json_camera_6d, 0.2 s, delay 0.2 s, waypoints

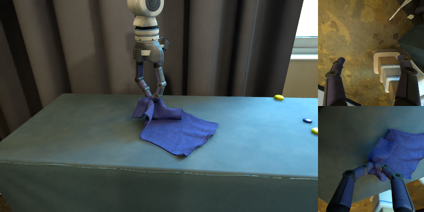R -26 -31 622, 3 90 44, 79 25 -56, 0, tips 0 -2 145, 0 14 146. L -842 21 227, 3 90 43, 78 -29 56, 126, tips 0 75 146, 0 -74 147. Camera 320, -3 -90 -44
{"right": {"position": [-0.026, -0.031, 0.622], "rotation": [0.616, -0.357, 0.702, 0.788, 0.250, -0.563], "gripper": 0.000, "thumb": [0.000, -0.002, 0.145], "index": [0.000, 0.014, 0.146]}, "left": {"position": [-0.842, 0.021, 0.227], "rotation": [-0.626, -0.323, 0.710, 0.779, -0.289, 0.556], "gripper": 0.126, "thumb": [0.000, 0.075, 0.146], "index": [0.000, -0.074, 0.147]}}

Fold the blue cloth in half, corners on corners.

{"right": {"position": [-0.028, -0.033, 0.637], "rotation": [0.614, -0.375, 0.695, 0.788, 0.248, -0.563], "gripper": 0.000, "thumb": [0.000, 0.027, 0.124], "index": [0.000, -0.030, 0.115]}, "left": {"position": [-0.843, 0.021, 0.227], "rotation": [-0.626, -0.324, 0.709, 0.779, -0.290, 0.556], "gripper": 0.126, "thumb": [0.000, 0.075, 0.146], "index": [0.000, -0.074, 0.147]}}
